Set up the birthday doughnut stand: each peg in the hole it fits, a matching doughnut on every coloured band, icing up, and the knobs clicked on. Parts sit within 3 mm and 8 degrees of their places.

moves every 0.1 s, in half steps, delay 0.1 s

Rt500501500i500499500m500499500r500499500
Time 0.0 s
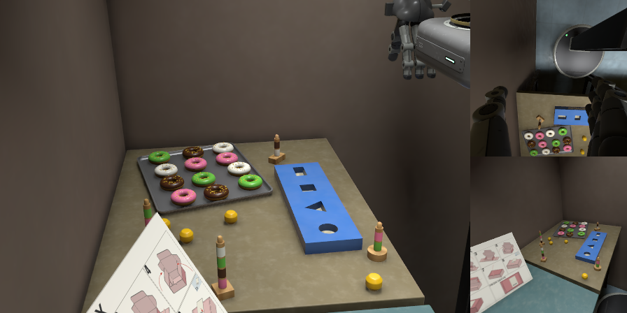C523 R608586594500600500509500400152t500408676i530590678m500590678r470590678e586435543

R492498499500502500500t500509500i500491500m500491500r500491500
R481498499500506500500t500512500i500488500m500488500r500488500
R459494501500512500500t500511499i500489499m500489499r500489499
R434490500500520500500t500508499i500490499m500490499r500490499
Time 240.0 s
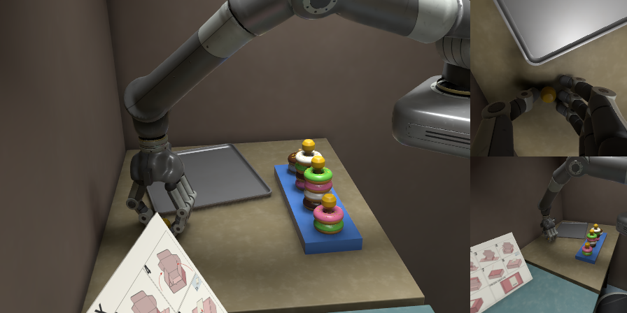C523 R454648507502600499598498482029t500472676i530525678m500525678r470524678e531522489

Rt500504498i500500499m500499499r500500499
Rt500506497i500500499m500497498r500500499
Rt500506498
Ri500497500m500495499r500498500
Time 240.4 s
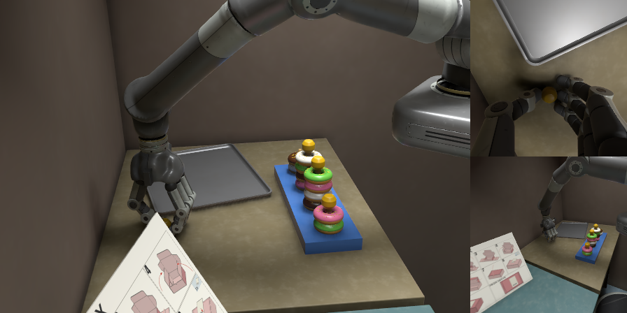C523 R454648507502600499598498482026t500476675i530522677m500525678r470522677e531522489

Rm500494499
Ri500498500
Rm500493498r500499499
Rt500504499
R500488500
R503476503r500499500
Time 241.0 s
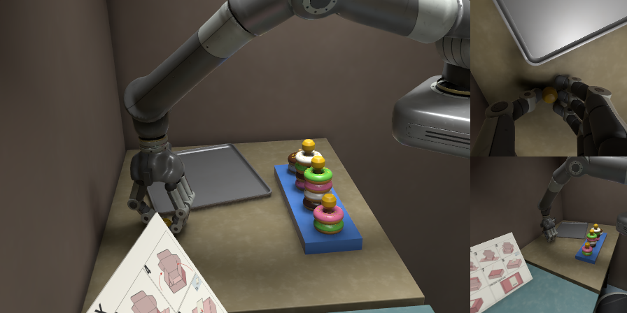C523 R454648507502600499598497482025t500476675i530520678m500525678r470520677e532522489

R515466512
R532460523
R553456536
R570456547
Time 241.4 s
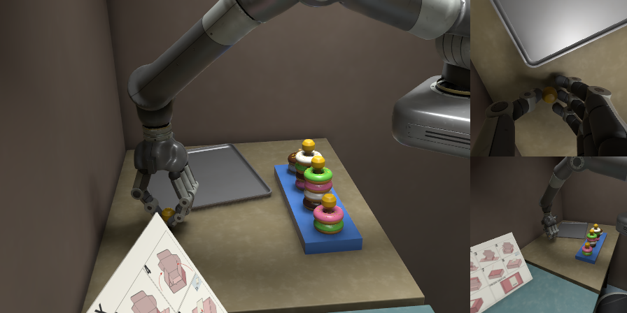C523 R459640511502600499598498482025t500476675i530520678m500525678r470519677e536512489

R578458554
R581460557
R582462560
R582464560
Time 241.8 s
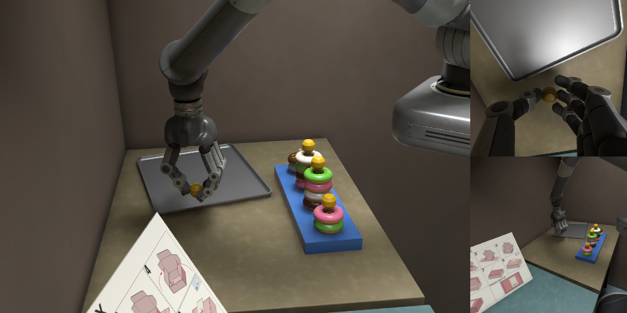C523 R477631522502600499598498482025t500476675i530520678m500525678r470519677e545496492

R582466558
R582466558503500499500
R582466558
R581464557
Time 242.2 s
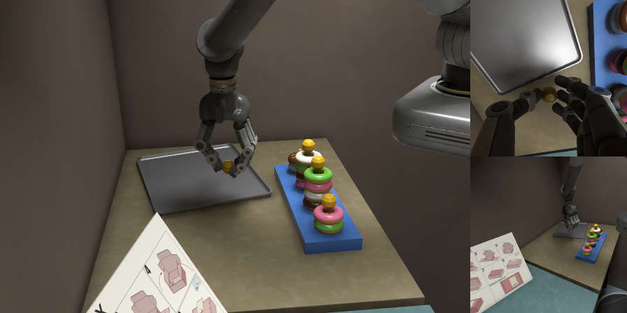C523 R495624535501600500598499482025t500476675i530520678m500525678r470519677e555484498

R580466559
R582466560
R584470559
R584476559
